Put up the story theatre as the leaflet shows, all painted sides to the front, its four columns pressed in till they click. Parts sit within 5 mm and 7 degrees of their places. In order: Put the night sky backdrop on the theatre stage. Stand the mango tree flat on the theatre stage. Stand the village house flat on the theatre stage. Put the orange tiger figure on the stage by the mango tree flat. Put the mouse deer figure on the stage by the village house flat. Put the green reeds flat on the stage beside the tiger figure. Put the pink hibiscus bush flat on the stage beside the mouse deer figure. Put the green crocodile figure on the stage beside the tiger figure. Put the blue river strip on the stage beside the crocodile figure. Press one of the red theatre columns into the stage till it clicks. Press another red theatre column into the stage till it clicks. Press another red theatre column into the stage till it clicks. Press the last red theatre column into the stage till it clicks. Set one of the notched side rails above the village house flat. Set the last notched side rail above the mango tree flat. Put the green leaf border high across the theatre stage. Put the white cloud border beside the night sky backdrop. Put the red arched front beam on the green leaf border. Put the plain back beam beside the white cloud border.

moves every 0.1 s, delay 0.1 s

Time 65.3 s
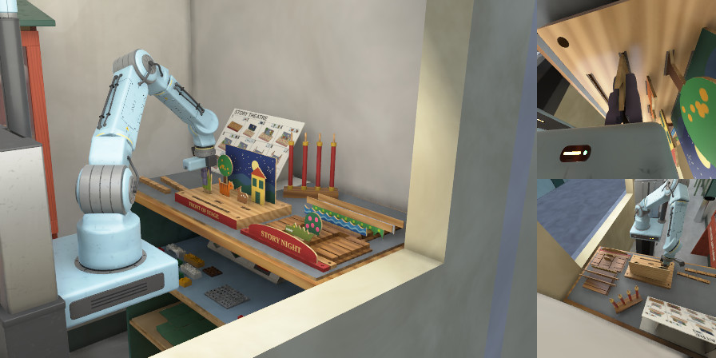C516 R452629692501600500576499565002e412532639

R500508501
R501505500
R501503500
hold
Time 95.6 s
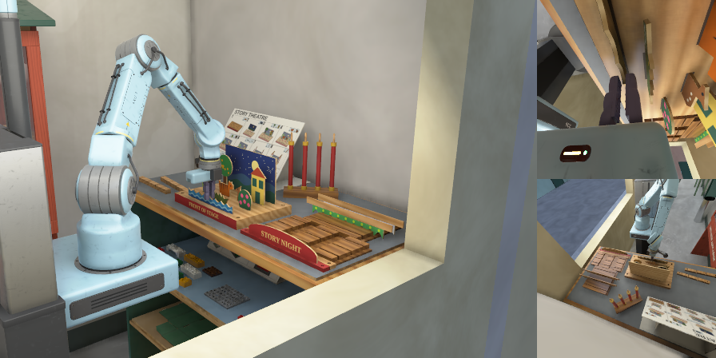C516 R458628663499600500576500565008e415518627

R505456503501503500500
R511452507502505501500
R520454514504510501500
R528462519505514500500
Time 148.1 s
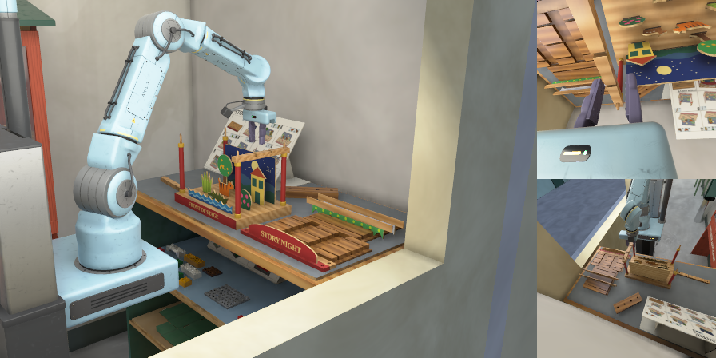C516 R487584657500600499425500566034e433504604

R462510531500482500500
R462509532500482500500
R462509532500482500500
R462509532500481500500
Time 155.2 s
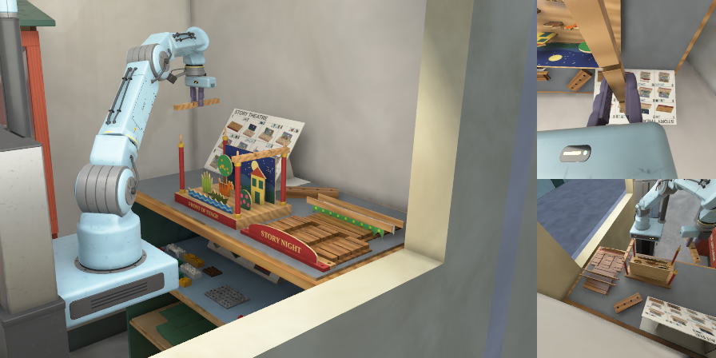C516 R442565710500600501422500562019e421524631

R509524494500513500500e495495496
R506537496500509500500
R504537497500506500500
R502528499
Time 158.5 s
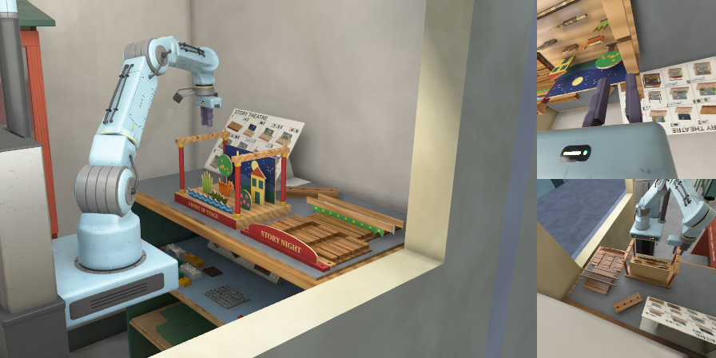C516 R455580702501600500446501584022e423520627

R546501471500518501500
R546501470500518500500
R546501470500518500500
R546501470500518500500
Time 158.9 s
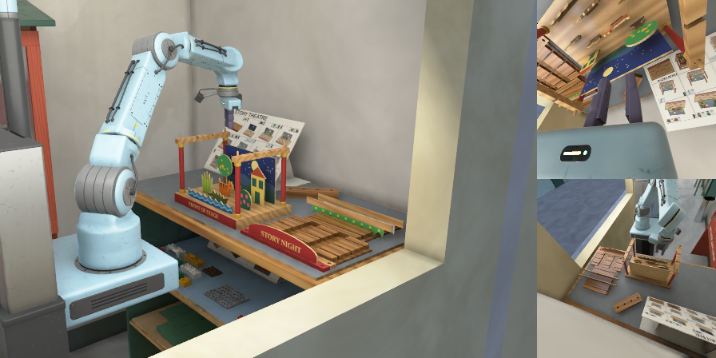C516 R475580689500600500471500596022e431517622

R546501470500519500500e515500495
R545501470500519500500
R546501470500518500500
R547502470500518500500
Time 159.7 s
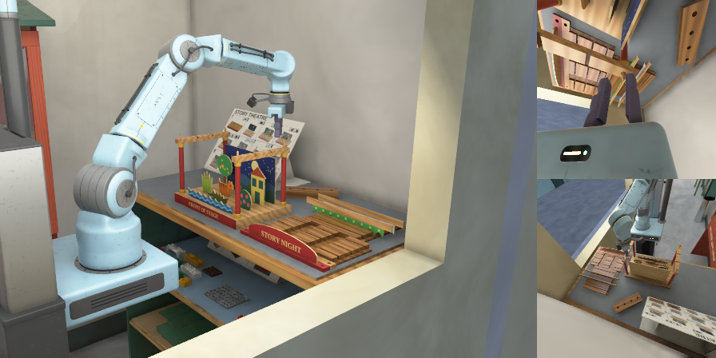C516 R516581662500600500527500596022e450521617

R546505471500518500500
R545509472500518500500
R544515473500517500500
R543521474500516500500
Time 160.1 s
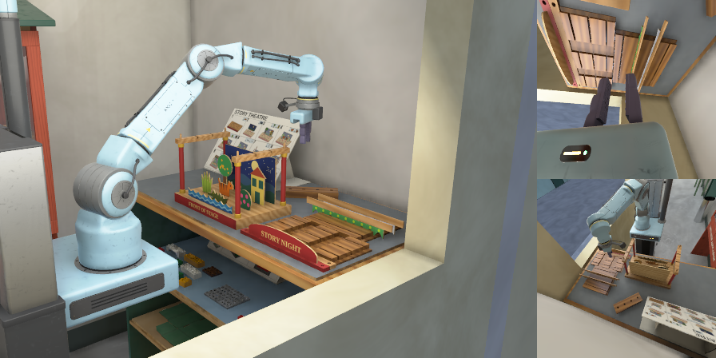C516 R536584650500600500553500585022e464529615

R540529477500515500500
R536535480500513499500
R531541485500511499500
R526546489500509500500
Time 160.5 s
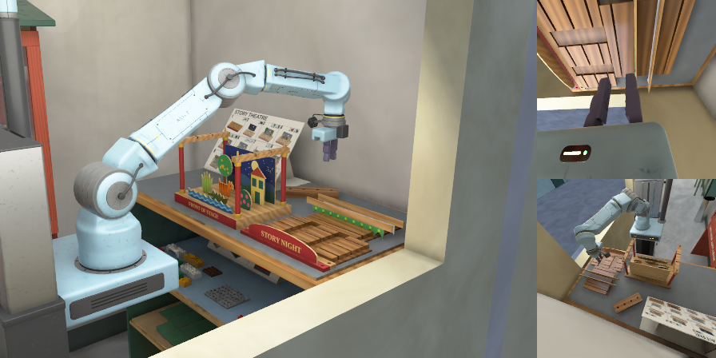C516 R553598640500600500570500572022e478542613

R520548492500506500500
R515549495500504500500
R509543499
R506535501
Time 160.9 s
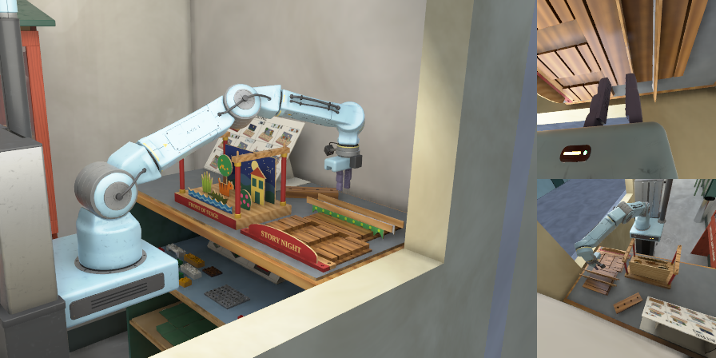C516 R561619637499600500576501565022e485555613

R503522500
R501510500500501499500
hold
R499499500500500500500
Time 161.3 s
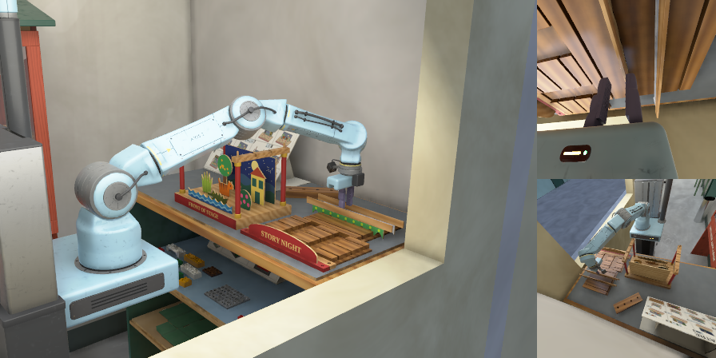C516 R562627637500600500576500565022e486558614

hold
R501504501
R502512502500499500500
R501516501
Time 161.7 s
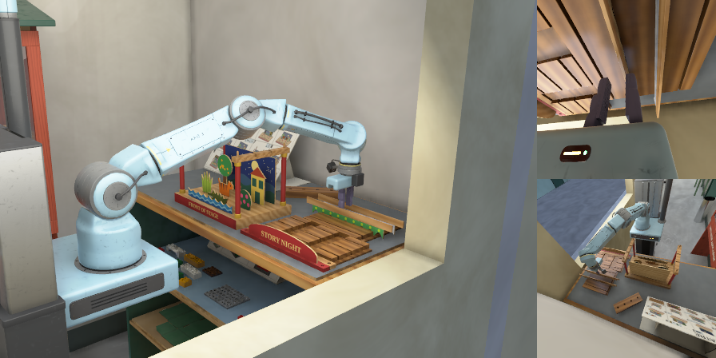C516 R562628637500600500576500565022e487560614

R497513498
R495507497
hold
hold
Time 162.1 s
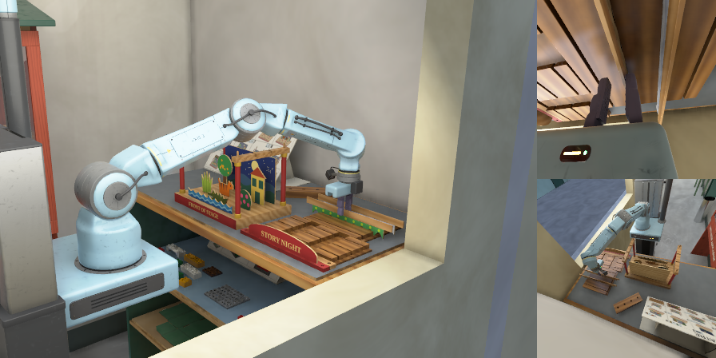C516 R561633637500600500576500566022e486559614

hold
R500500500500500500478
hold
hold
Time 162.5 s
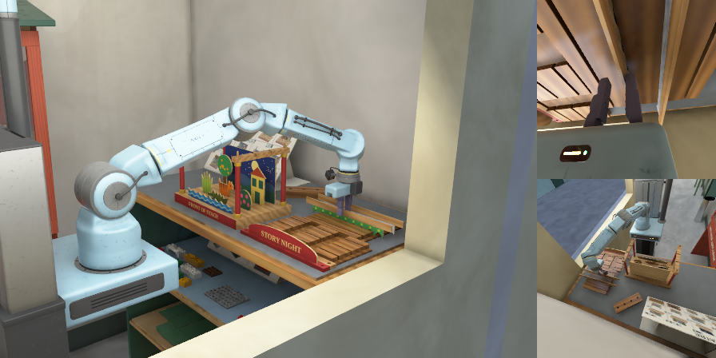C516 R561633637500600500576500566015e486559614

hold
hold
hold
hold
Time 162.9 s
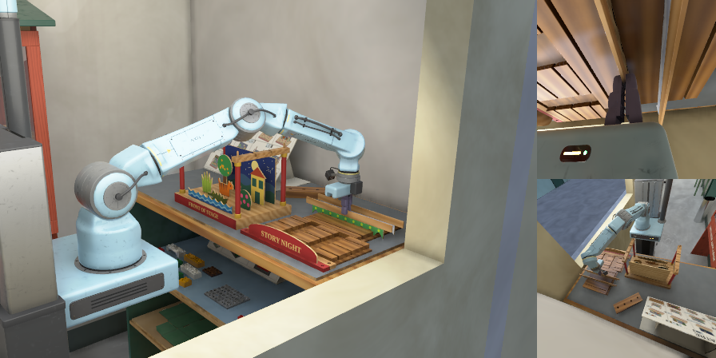C516 R561633637500600500576500566002e486559614

hold
R500490500e498497501
R500480500e497492500
R498470499e495485498
R497464498e494481497
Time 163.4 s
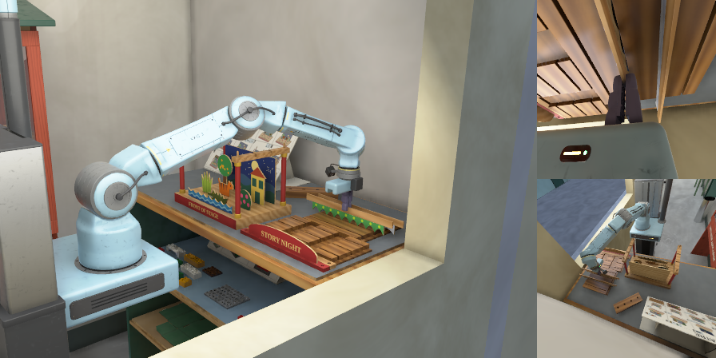C516 R561627637500600500576500566002e485556614

R496457498
R495451498
R494448497
R493448497
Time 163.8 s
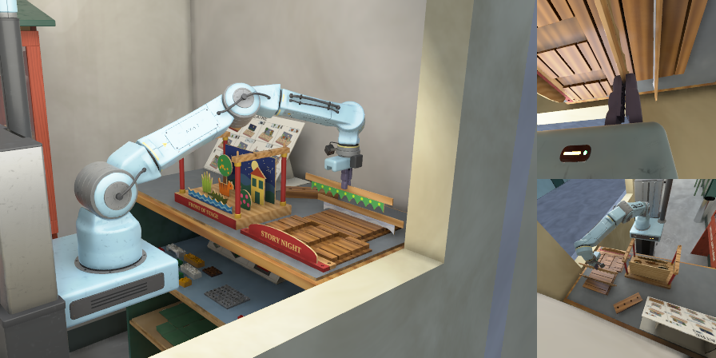C516 R559607635500600500576500566002e481546611

R490449499501500500500
R484452502501500499500
R476455506502500498500
R468460509502500498500
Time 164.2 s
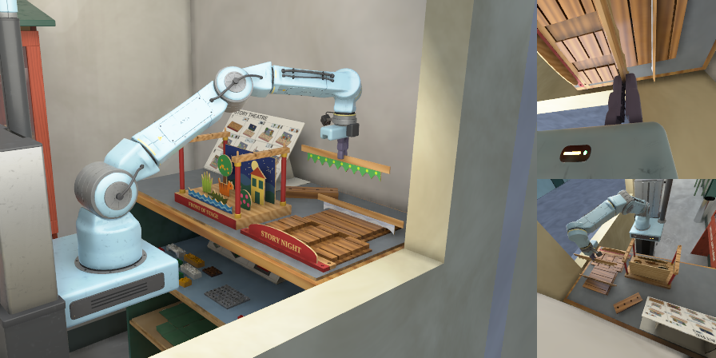C516 R553585636501600501575498566002e474533609

R462470512502500497500
R457478515503500496500
R453485517504500496500
R452489517504500496500e451472501
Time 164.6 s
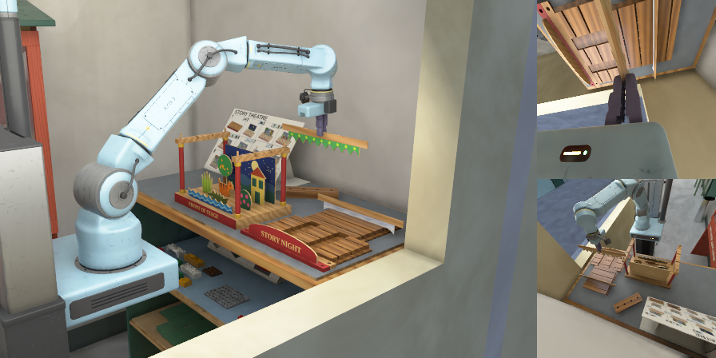C516 R536573642507600506575491565002e454517610

R452492518503500496500e453476499
R452493519503500496500
R453493518504501496500
R452493519504501496500
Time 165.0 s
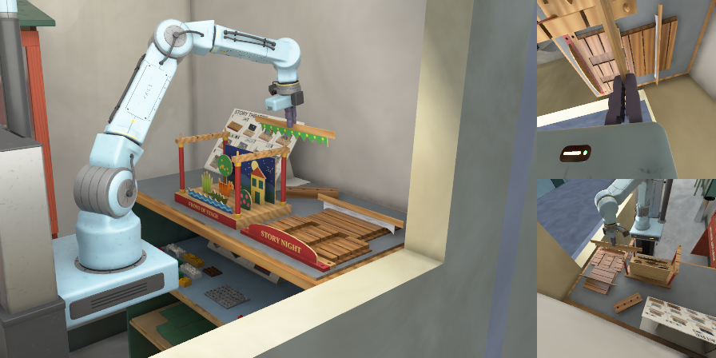C516 R515570649513598511574483565002e433507608

R451492519504500496500
R452492518504500496500
R452492518503500496500
R452492519503500496500
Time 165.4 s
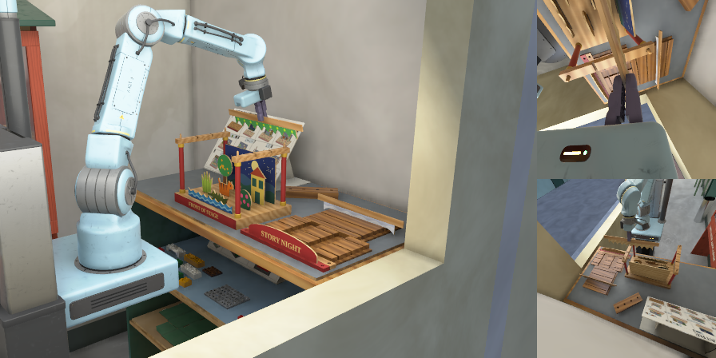C516 R493566658520597517573474563002e417500601

R452493519504500496500
R453496518504500496500
R457508517503500496500
R463522515503500497500
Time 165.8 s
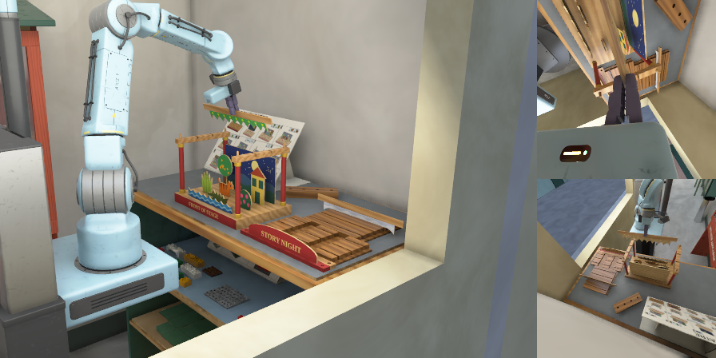C516 R472564666526594522571466561002e406497595

R478535509e485505509
R492542503e492508517
R499538501500500500500e499507516
R500528500
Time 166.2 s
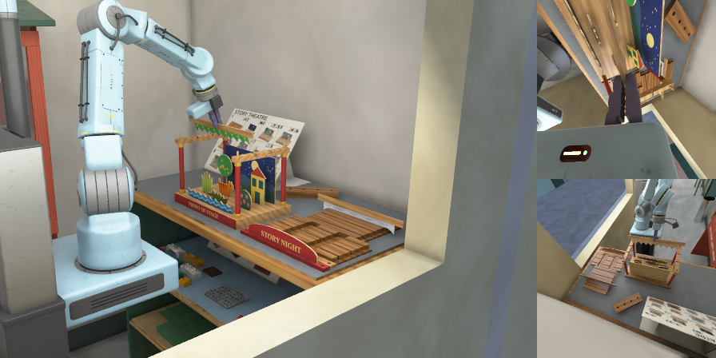C516 R464580669528593524571463560002e402500600

R500515499
hold
hold
R500500500
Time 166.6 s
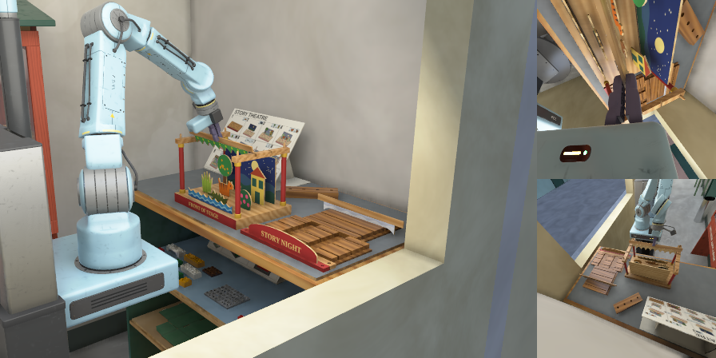C516 R464585669528593524571463560002e403500602

hold
R504501503500500499500
R507502507
R507504507
R505505505
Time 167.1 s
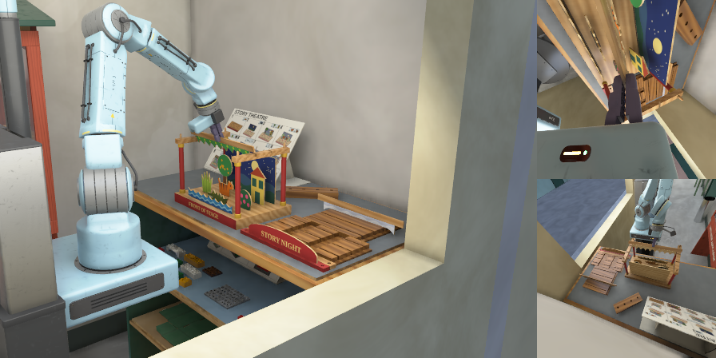C516 R466586671529593524570462560002e403502605

R502504502
hold
R499501499
R499501499499500500500
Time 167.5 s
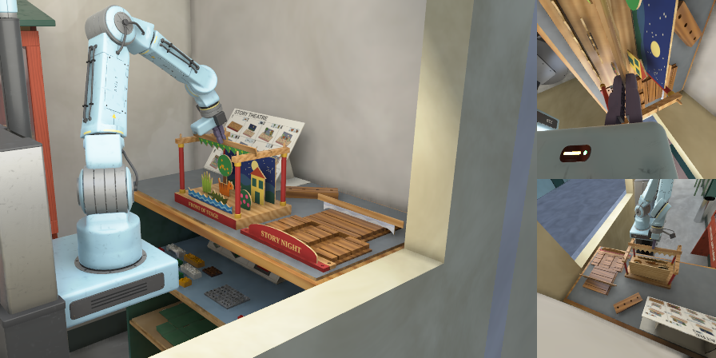C516 R467588672529593524570462560002e404502606

R499501499496500504500
R500501500493500508500
R501501500492500509500
R500500501492500510500
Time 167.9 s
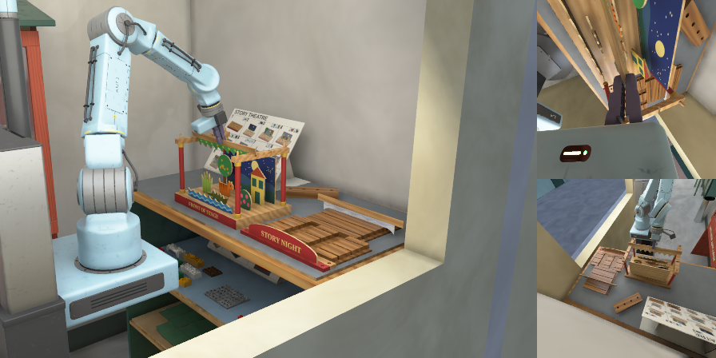C516 R467588671521596517573472562002e407504609

R500500501492500510500
R501501501492500509500
R501501500492500509500
R501502500493500509500
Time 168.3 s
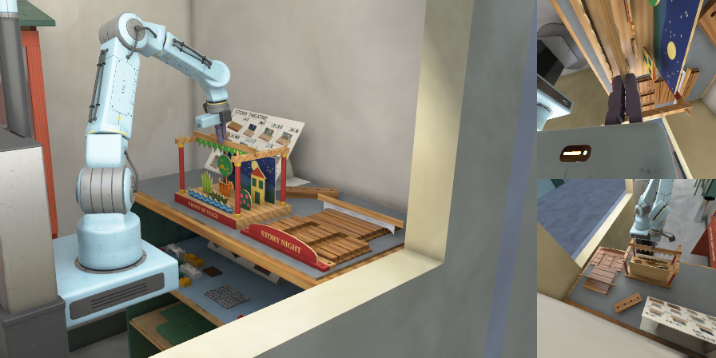C516 R467588672507600505576491565002e412508615

R501503500496500506500
R501504501
hold
hold
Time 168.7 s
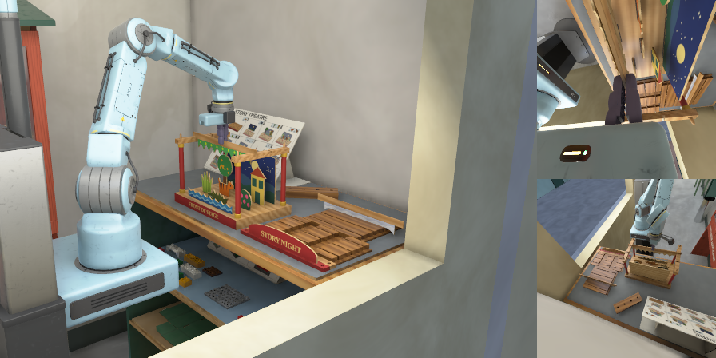C516 R467589672500600500576500565002e415510617

hold
R500501500500500500510
R500501500500500500503
R500499500
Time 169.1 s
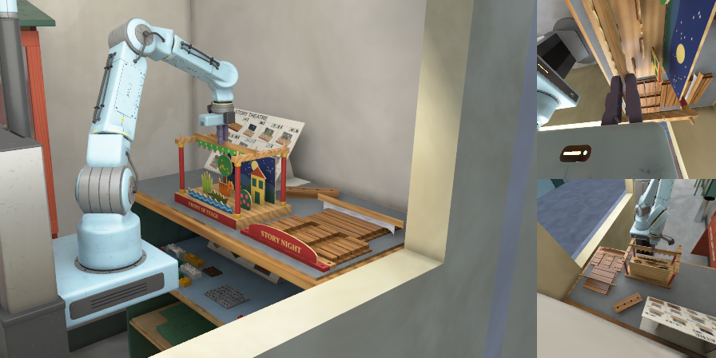C516 R467590672500600500576500565013e415510617

R500494500
R501487501
R502477500
R505470498500500500514
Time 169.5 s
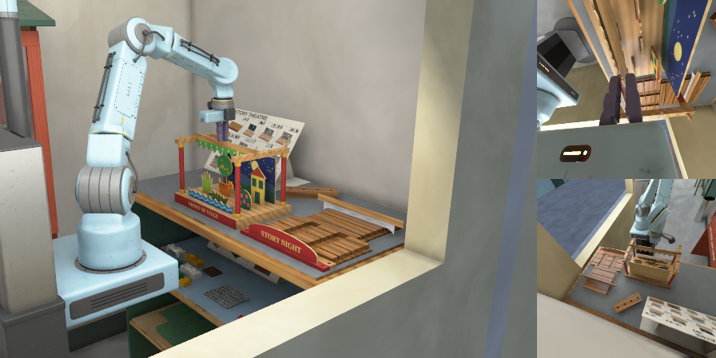C516 R468584672500600500576500565008e415508615

R520477493499500499500
R537489488498500498500
R546499486498500497500
R549505484498500497500
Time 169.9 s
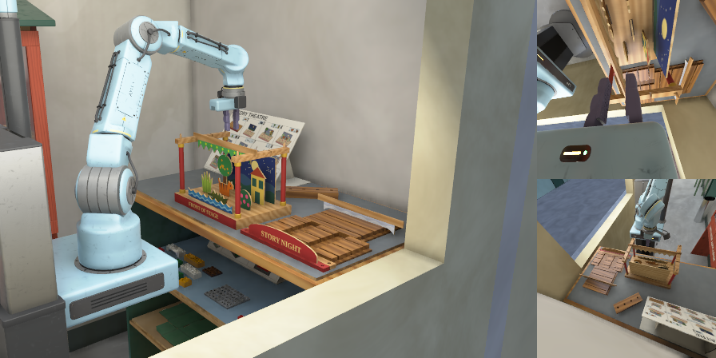C516 R482578668503600498576499565022e421509615

R549508483497500497500
R550508484497500497500
R549507484498500496500
R549508483498500496500
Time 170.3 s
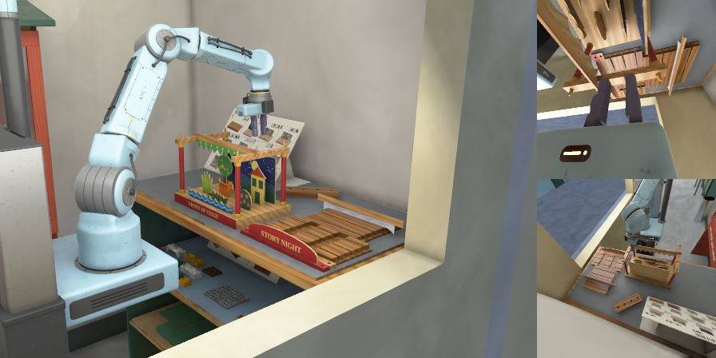C516 R503581660508600494576498565022e433514618

R549508483498500497500
R549508484498500497500
R549508484498500497500
R548508485498500497500
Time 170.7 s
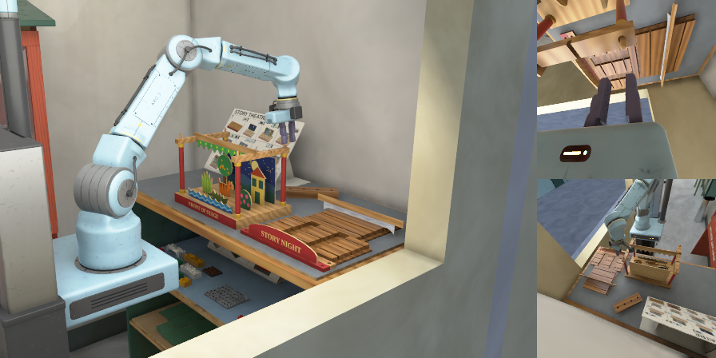C516 R525584653512599491576497565022e448522620

R549511485498500497500
R548515486498500497500
R546520487498500497500
R543524489499500497500
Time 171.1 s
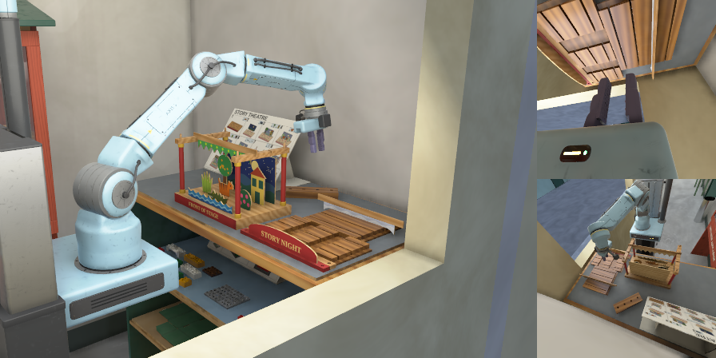C516 R546591647516598487576496565022e464534620

R540530491499500497500
R536535494499500497500
R531540497499500498500
R527543499
